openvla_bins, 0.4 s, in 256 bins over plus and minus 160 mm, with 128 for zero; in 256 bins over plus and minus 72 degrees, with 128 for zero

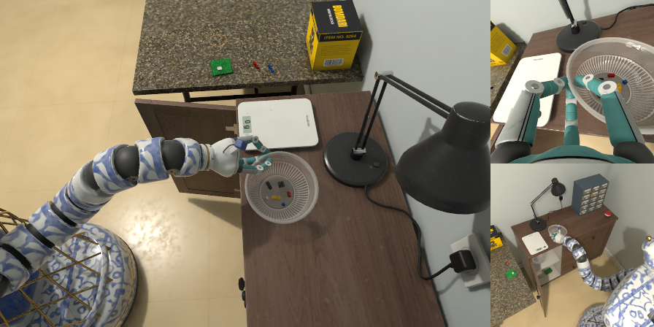R 50 -14 811, 87 0 49, -11 97 20, 2, tips 0 -11 145, 10 6 146, -5 1 144. Camera 1148, -3 -49 -87

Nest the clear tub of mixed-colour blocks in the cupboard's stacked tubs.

128 126 124 128 128 128 4 128 132 125 124 126 125 132 126 125
